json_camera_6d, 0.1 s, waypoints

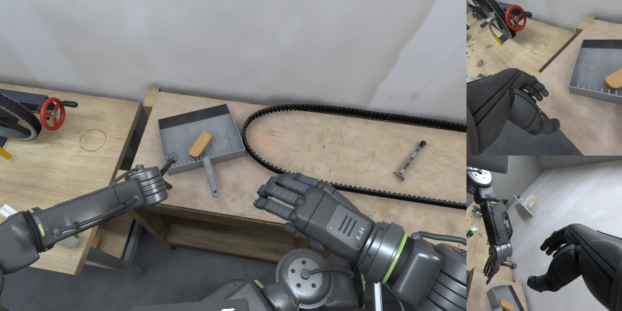R 58 79 396, -48 2 88, -67 -66 -35, 47, tips 13 9 104, 18 69 106, 4 69 105, -11 70 102, -23 71 92. L -189 70 777, 32 29 90, 85 33 -41, 40, tips 12 -13 104, 18 -65 105, 3 -66 105, -10 -66 102, -23 -68 92. Camera 1755, 0 -46 -89
{"right": {"position": [0.058, 0.079, 0.396], "rotation": [-0.567, 0.754, -0.333, -0.668, -0.657, -0.349], "gripper": 0.047, "thumb": [0.013, 0.009, 0.104], "index": [0.018, 0.069, 0.106], "middle": [0.004, 0.069, 0.105], "ring": [-0.011, 0.070, 0.102], "little": [-0.023, 0.071, 0.092]}, "left": {"position": [-0.189, 0.070, 0.777], "rotation": [0.414, -0.898, 0.147, 0.853, 0.327, -0.408], "gripper": 0.040, "thumb": [0.012, -0.013, 0.104], "index": [0.018, -0.065, 0.105], "middle": [0.003, -0.066, 0.105], "ring": [-0.010, -0.066, 0.102], "little": [-0.023, -0.068, 0.092]}}

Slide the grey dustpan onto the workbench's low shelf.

{"right": {"position": [0.058, 0.078, 0.396], "rotation": [-0.566, 0.753, -0.334, -0.668, -0.657, -0.350], "gripper": 0.047, "thumb": [0.013, 0.010, 0.104], "index": [0.018, 0.069, 0.105], "middle": [0.004, 0.068, 0.105], "ring": [-0.010, 0.069, 0.102], "little": [-0.023, 0.071, 0.091]}, "left": {"position": [-0.168, 0.064, 0.807], "rotation": [0.257, -0.955, 0.149, 0.885, 0.170, -0.433], "gripper": 0.040, "thumb": [0.013, -0.012, 0.105], "index": [0.018, -0.066, 0.105], "middle": [0.003, -0.067, 0.105], "ring": [-0.010, -0.066, 0.102], "little": [-0.023, -0.068, 0.092]}}
